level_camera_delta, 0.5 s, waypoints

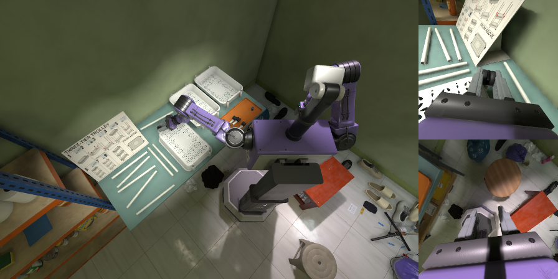R 598 1095 728, 0 98 18, 100 0 -1, 44. L -377 1149 652, -89 40 -21, -22 0 97, 26. Base. Camera 1259, -2 90 44, 100 2 0

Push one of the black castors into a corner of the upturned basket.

R500500500 L500513500500500499474 B500500500
